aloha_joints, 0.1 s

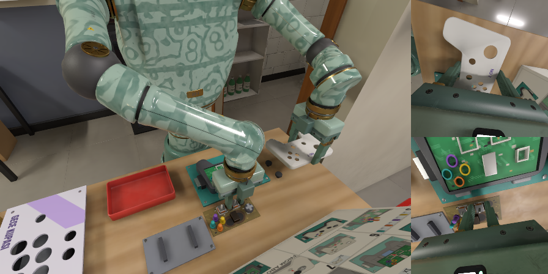R joints 81 6 -110 67 -117 77 -137, 494 -25 838, 0 0 -100, 0 100 0, 24. L joints 53 35 -55 99 102 -125 4, 467 201 915, 0 0 -100, 100 0 0, 79. Torso joints 375. Base. Camera 730 -198 1302, -71 28 -65, 39 92 -2
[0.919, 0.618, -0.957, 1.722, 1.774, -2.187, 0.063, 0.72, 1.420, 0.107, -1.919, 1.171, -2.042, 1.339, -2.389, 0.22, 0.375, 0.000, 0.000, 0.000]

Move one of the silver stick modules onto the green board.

[0.919, 0.618, -0.957, 1.722, 1.775, -2.188, 0.064, 0.63, 1.419, 0.108, -1.919, 1.170, -2.041, 1.338, -2.391, 0.00, 0.375, 0.000, 0.000, 0.000]
